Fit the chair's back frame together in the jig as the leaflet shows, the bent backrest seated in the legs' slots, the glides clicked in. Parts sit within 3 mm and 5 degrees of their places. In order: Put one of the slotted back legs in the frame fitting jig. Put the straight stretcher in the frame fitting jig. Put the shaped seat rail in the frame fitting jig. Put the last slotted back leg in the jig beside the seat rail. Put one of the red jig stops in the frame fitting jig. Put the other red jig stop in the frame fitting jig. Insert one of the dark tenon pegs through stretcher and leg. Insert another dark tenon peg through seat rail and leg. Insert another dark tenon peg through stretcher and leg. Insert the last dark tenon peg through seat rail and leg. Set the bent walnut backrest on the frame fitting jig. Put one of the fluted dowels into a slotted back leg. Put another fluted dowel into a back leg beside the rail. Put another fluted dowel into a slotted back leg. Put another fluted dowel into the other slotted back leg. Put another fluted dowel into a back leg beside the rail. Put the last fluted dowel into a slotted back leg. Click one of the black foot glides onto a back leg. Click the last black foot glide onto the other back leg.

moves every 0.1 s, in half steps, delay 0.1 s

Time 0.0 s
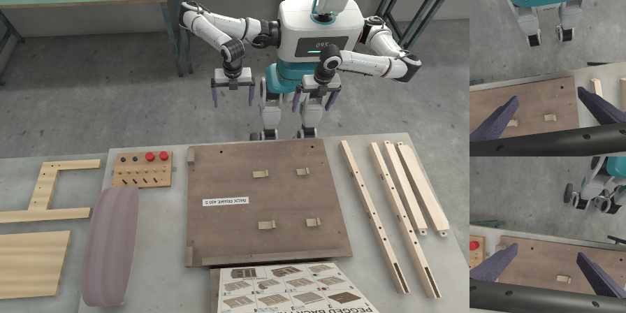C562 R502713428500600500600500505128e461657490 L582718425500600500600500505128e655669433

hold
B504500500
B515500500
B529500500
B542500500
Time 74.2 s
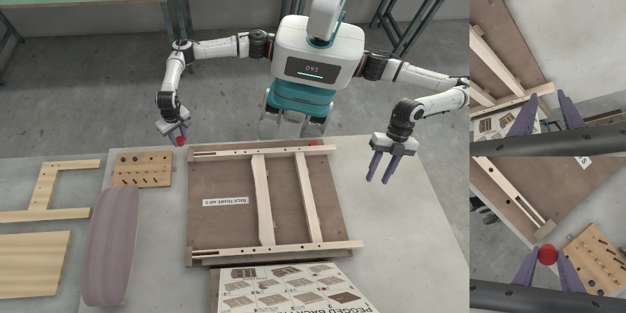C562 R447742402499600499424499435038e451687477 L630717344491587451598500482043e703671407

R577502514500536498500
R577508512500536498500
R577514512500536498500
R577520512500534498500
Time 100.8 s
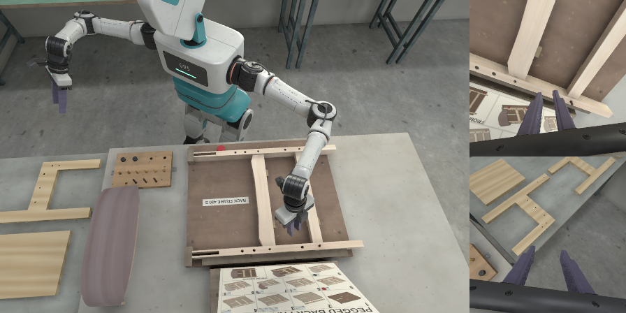C562 R320717428461587469437500577054e340684520 L554741307514596476581503559022e579683390

L387484548505488507500e477480477
L387488548505486507500e469478472
L387488548503486508500
L387490548503484508500
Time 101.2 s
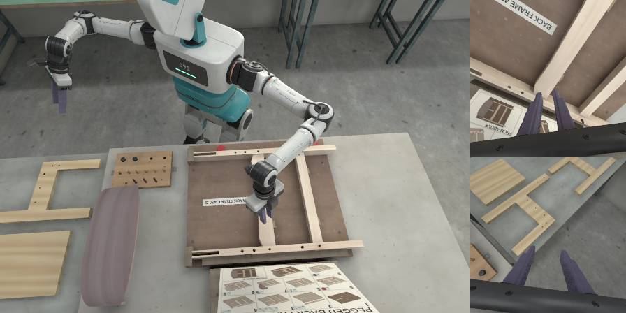C562 R320717428461587469437500577054e340684520 L530737318512597479575505566022e573679385

L387492548505482511500
L387494548505480511500
L387494548505480511500
L387496548505480511500e436474465
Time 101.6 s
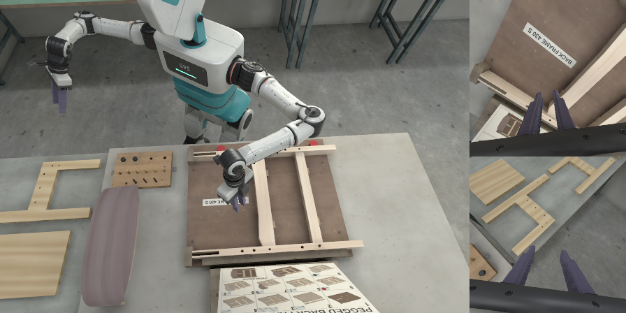C562 R320717428461587469437500577054e340684520 L502735329508598483563508577022e560673376

L385496547504478513500e435474469
L385498545504476513500e431480471
L385500545506474513500e427488472
L385502545506474513500e423490476
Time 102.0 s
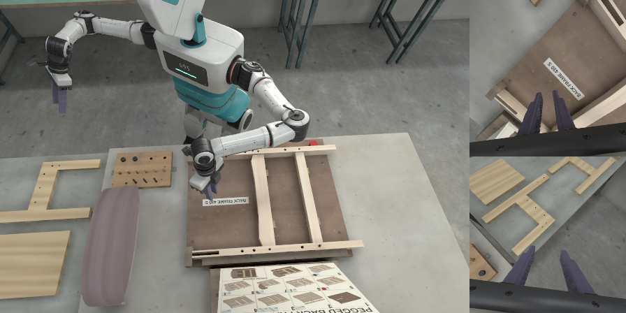C562 R320717428461587469437500577054e340683520 L480734339504599486551510586022e549669371

L385502543504474513500e422488482
L384504541504472515500e421492486
L384506541506470515500e419496489
L384508541506470515500
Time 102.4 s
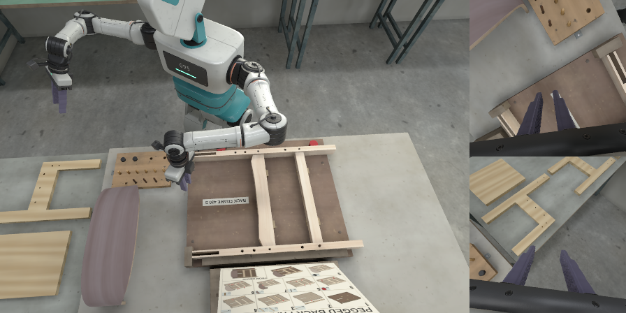C562 R320717428461587469437500577054e340684520 L454735348497599490531510595022e531667366

L382510539504470517500
L382514537504468517500
L383518533504466517500
L383524531506466517500
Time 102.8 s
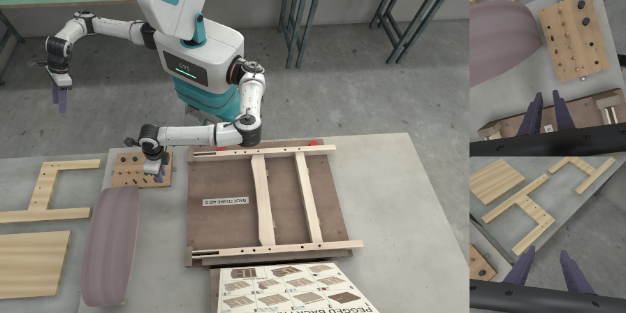C562 R320717428461587469437500577054e340684520 L428737357488599492506508599022e511668366

L385532529506468517500
L390542526504468517500
L407558518504472515500e433530519
L430568513502478512500
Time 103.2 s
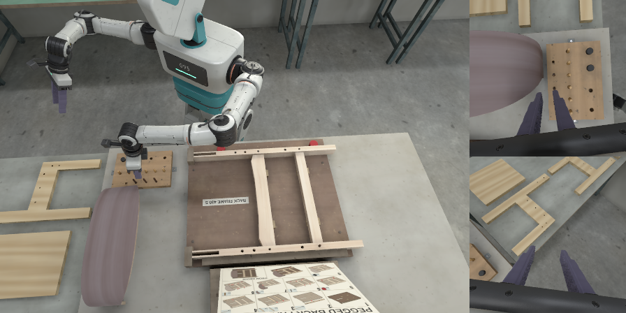C562 R320717428461587469437500577054e340684520 L400746365478597493478502598022e488674370

L455560506501486508500
L476544501499492506500
L492524497
hold
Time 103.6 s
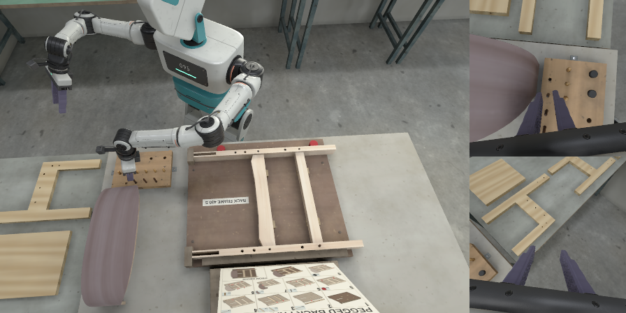C562 R320717428461587469437500577054e340684520 L392757367474596492469500595022e483679372

hold
hold
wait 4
L502500500
hold
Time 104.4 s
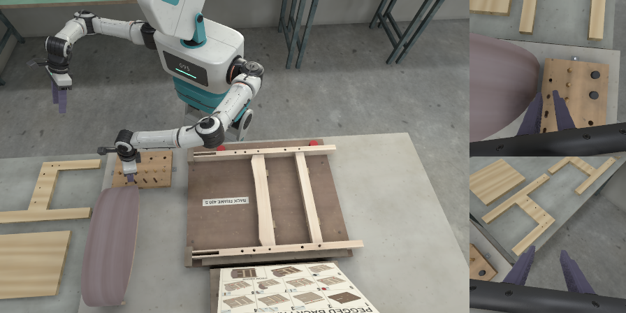C562 R320717428461587469437500577054e340684520 L392758366474596491469500595022e484680372

hold
hold
L498508500
L496518499
L496528499
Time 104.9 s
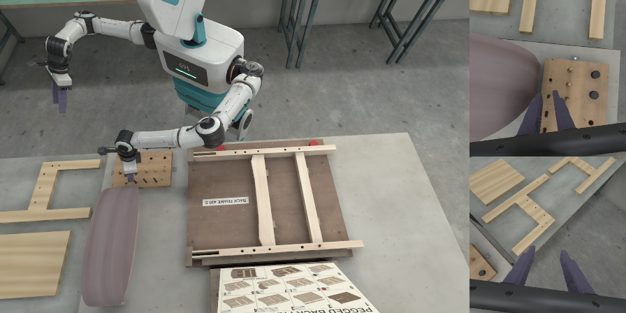C562 R320717428461587469437500577054e340684520 L392758366474596491469500595022e484680372

L498530498
L500526500
L500520500
hold
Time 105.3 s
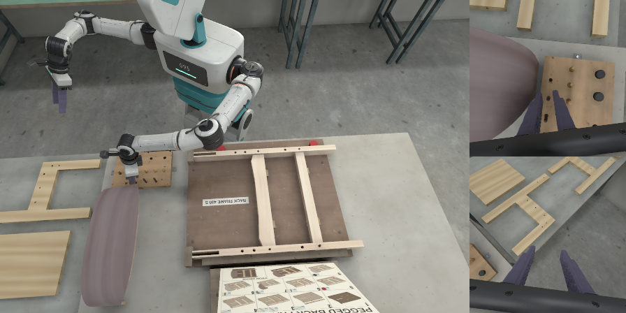C562 R320717428461587469437500577054e340684520 L391765366474596491469500595022e483684372

hold
L500500500502498500478
hold
L500500500500500500500
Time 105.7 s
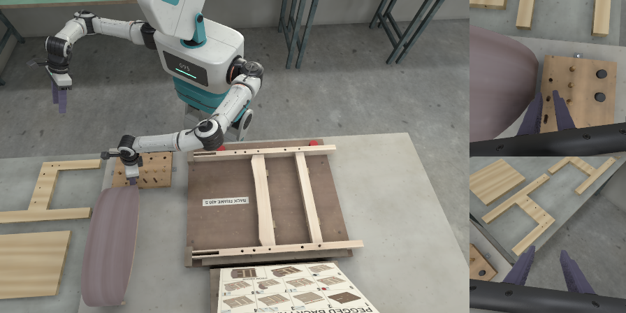C562 R320717428461587468437500577054e340684520 L391765366474596491468500595022e483684372

hold
hold
hold
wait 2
L500478500
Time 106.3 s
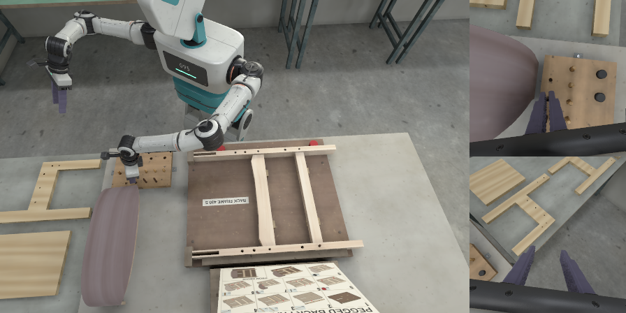C562 R320717428461587469437500577054e340684520 L391765366474596492468500595007e483684372

L502452498
L511426493500496498500
L524410489500492498500
L545402478500484500500
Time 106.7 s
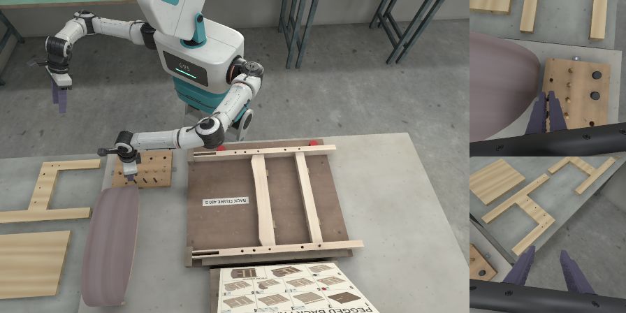C562 R320717428461587469437500577054e340684520 L392756365474596491467500594007e484679372

L567408466502476500500
L585424455502470498500
L597442450500464498500
L604458447500462498500
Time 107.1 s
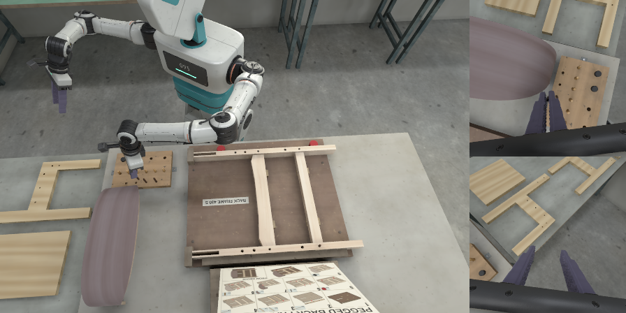C562 R320717428461587468437500577054e340684520 L406736358476596487452500588007e497668368

L608468444500462498500e590474494
L613478442500460498500e589480498
L613484442500458498500e587490501
L613490442500460498500e584498505
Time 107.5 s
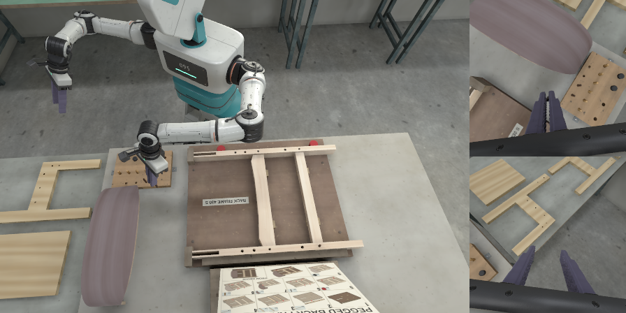C562 R320717428461587468437500577054e340683520 L433728345481596480425500567007e522662367

L613494442500460498500e580502509
L613500442500458500500e577506512
L615504443500458500500
L615506443500460498500
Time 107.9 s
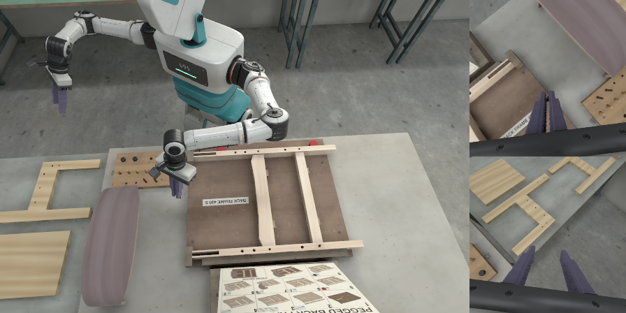C562 R320717428461587468437500577054e340684520 L454727333487596475410499544007e536663368

L612508444500460498500
L612510444500460498500
L612514444500460498500
L613518442500460500500e544514518
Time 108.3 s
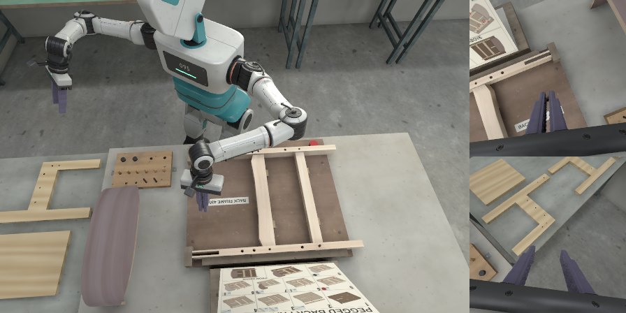C562 R320717428461587468437500577054e340684520 L479729321496596473401500514007e550667372

L612520444498460500500e540512517
L612520446498460498500e532516514
L612524446500460498500e525518511
L610530446500460500500e519518509
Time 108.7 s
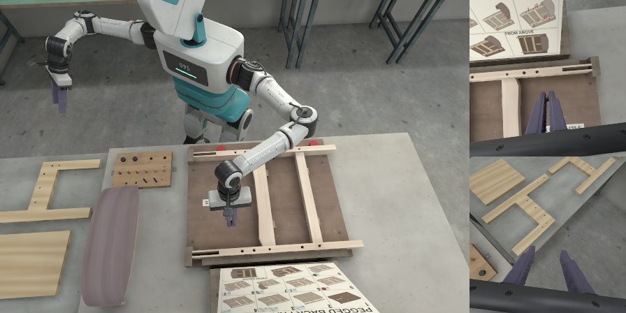C562 R320717428461587468437500577054e340684520 L507733307505596474402500480007e560672376

L608532448498460500500e513514506
L601536451498464498500e504512501
L591538455498468498500
L565536468498476500500
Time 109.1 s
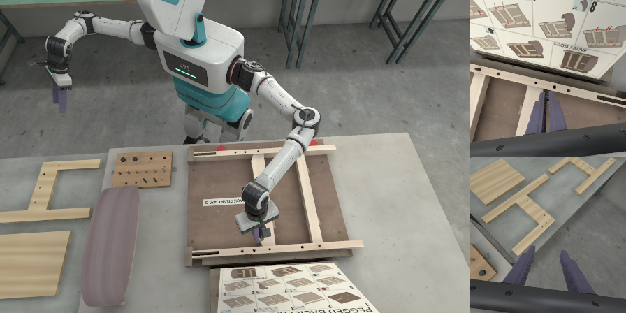C562 R320717428461587468437500577054e340684520 L528740297512596476410500456007e561674376

L539530483498486500500
L515516492
hold
hold
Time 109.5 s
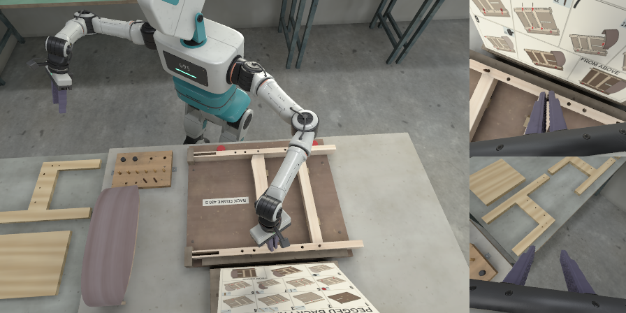C562 R320717428461587468437500577054e340684520 L538746292515596477417500445007e561677376

L498500500
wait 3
L498500500
hold
hold
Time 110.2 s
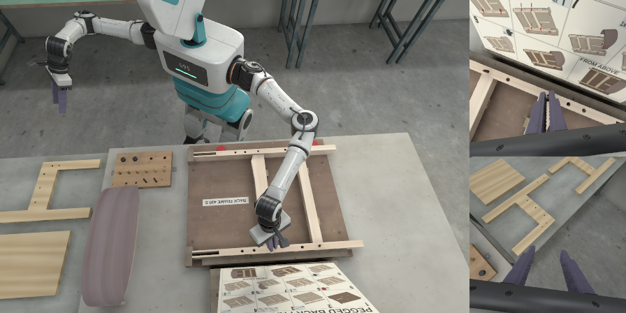C562 R320717428461587469437500577054e340684520 L537746292515596477416500445007e561677376

hold
L502512500
L504522501502500498500
L504524501
L500520500
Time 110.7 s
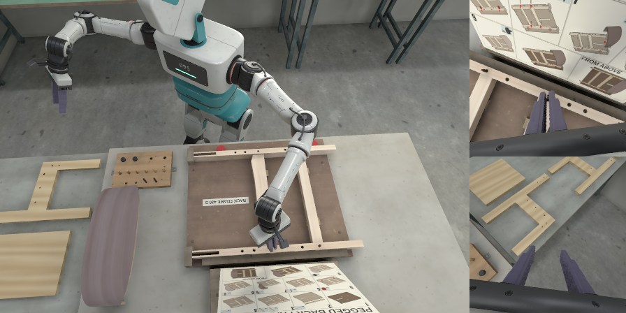C562 R320717428461587468437500577054e340684520 L538749292515596477416500445007e560677375

L500520502
L500528502
L502536502
L504542503
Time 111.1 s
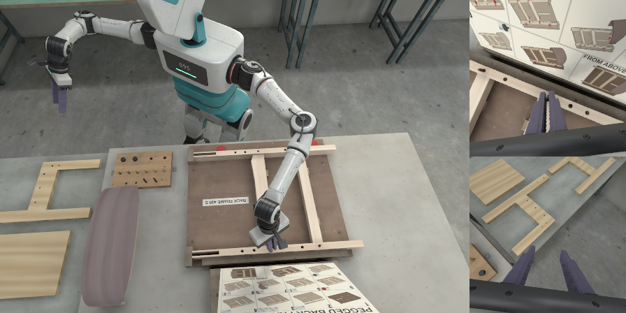C562 R320717428461587468437500577054e340683520 L538752292516596476416500445007e560678375

L504544503
L504544503
L504542503
L504538503
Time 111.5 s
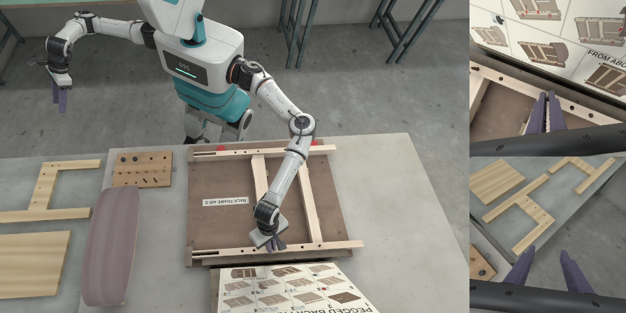C562 R320717428461587468437500577054e340684520 L538757292516596476416500445007e560680375

L504528503
hold
hold
L502510502502500500500
L500502500500500500516
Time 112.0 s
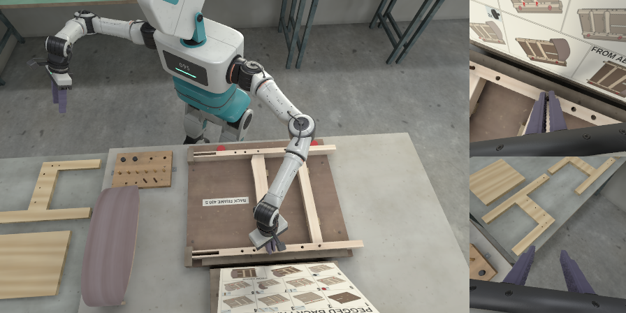C562 R320717428461587468437500577054e340684520 L538760292515596476416500445007e560681374

hold
hold
L500500500
L500496500
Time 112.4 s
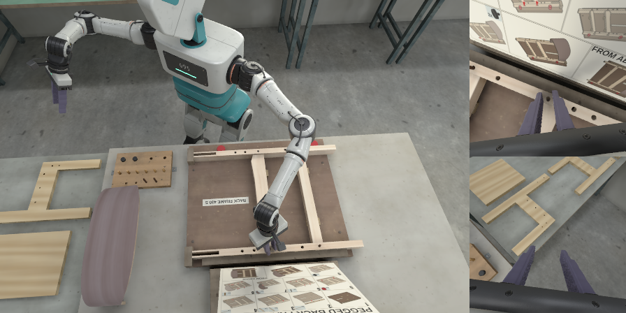C562 R320717428461587469437500577054e340684520 L538760292516596476416500445023e560681375

L500482500
L500470500
L500470502504500503500
L498478502509500505500
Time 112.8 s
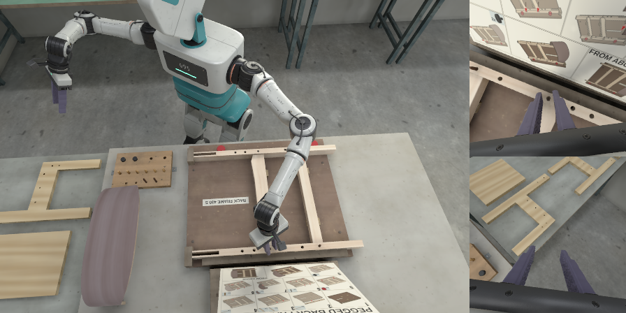C562 R320717428461587468437500577054e340684520 L538757292515596476416500445023e560680375

L498488502517500510500
L497498504522500515500
L497502504522500515500
L498500502520500513500
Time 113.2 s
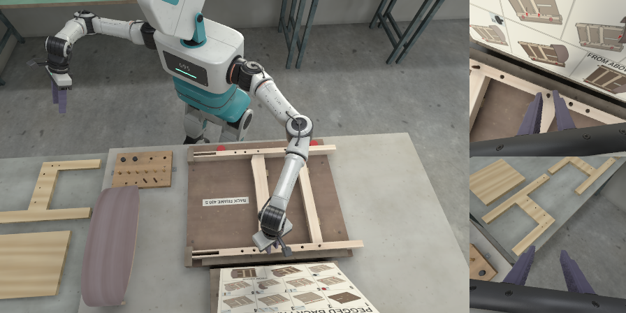C562 R320717428461587468437500577054e340684520 L538754293508599488416500445023e556680372

L498500502515500508500
L498502502509500505500
hold
hold
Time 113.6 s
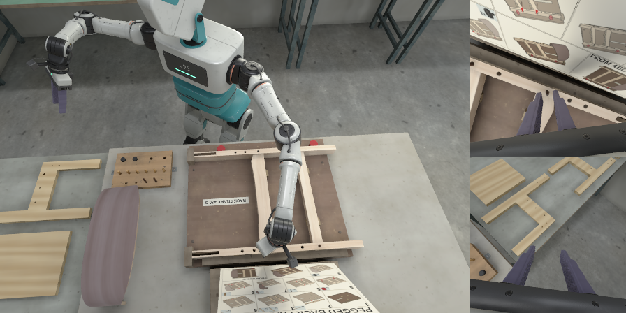C562 R320717428461587469437500577054e340684520 L537754293500600500416500445023e547682368

hold
L500498500500500500478
hold
L500500500
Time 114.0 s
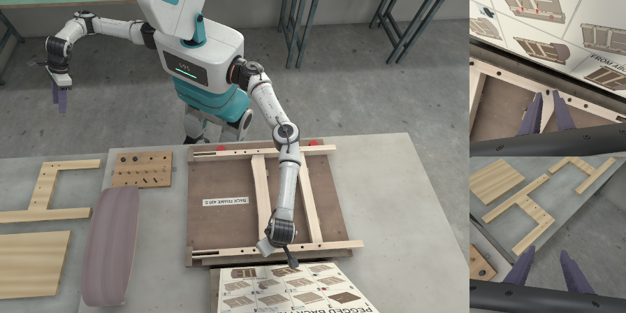C562 R320717428461587469437500577054e340684520 L537754294500600500416500445021e546682368

hold
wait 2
L500506500
L500514500
L502522500
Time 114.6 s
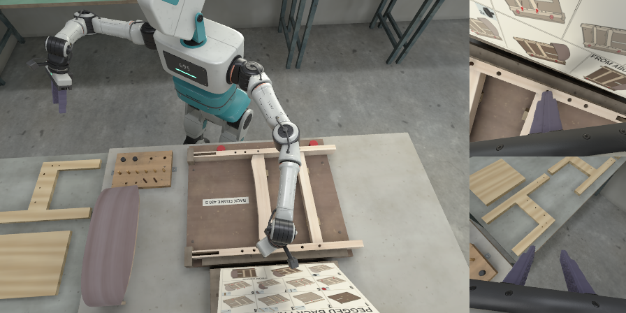C562 R320717428461587469437500577054e340684520 L537754294500600500416500445000e546682368

L502526500
L504526501
L504532501
L504536501
